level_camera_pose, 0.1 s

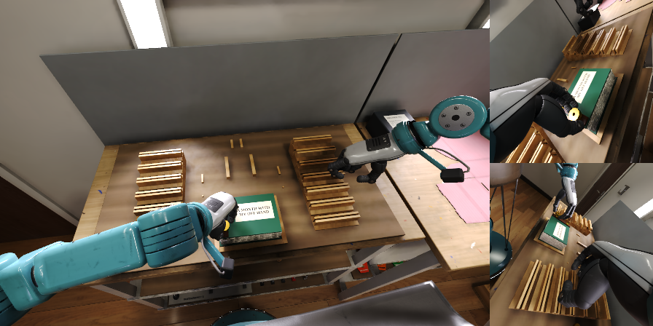R 244 438 293, 0 100 0, -98 0 22, 15, tips 17 26 106, 17 68 108, 6 44 75. L -48 490 201, 0 100 0, -38 0 -92, 27, tips 15 -25 124, 24 -68 125, 6 -68 125. Base. Head -12 52. Camera 1382, 0 79 62, 100 0 0
R561609323500600500402500522015t500500500i500500500m500500500 L488622300500600500462500408027t500500500i500500500m500500500 B500500500 E500500

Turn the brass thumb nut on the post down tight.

R561609323500600500402500522016m500500499 L488622300500600500461500408018t500495500i500505500m500505500 E499500
